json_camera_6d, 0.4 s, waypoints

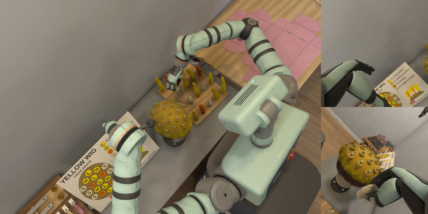R 68 -93 1138, 13 42 90, -70 68 -22, 13, tips 13 29 103, 20 56 105, 4 53 105. L -124 91 816, 12 41 91, 79 52 -34, 81, tips 13 10 103, 18 -89 104, 3 -90 105. Base. Camera 1302, -12 -41 -91
{"right": {"position": [0.068, -0.093, 1.138], "rotation": [0.704, 0.600, -0.380, -0.698, 0.682, -0.216], "gripper": 0.013, "thumb": [0.013, 0.029, 0.103], "index": [0.020, 0.056, 0.105], "middle": [0.004, 0.053, 0.105]}, "left": {"position": [-0.124, 0.091, 0.816], "rotation": [0.607, -0.752, 0.257, 0.785, 0.519, -0.338], "gripper": 0.081, "thumb": [0.013, 0.010, 0.103], "index": [0.018, -0.089, 0.104], "middle": [0.003, -0.090, 0.105]}, "base": [0.000, 0.000, 0.000]}

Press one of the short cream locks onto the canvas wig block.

{"right": {"position": [0.048, -0.065, 1.072], "rotation": [0.748, 0.553, -0.367, -0.652, 0.717, -0.247], "gripper": 0.000, "thumb": [0.015, 0.047, 0.096], "index": [0.019, 0.045, 0.102], "middle": [0.005, 0.045, 0.101]}, "left": {"position": [-0.125, 0.091, 0.817], "rotation": [0.608, -0.752, 0.256, 0.785, 0.520, -0.336], "gripper": 0.081, "thumb": [0.013, 0.010, 0.103], "index": [0.018, -0.089, 0.104], "middle": [0.003, -0.090, 0.105]}, "base": [0.000, 0.000, 0.000]}
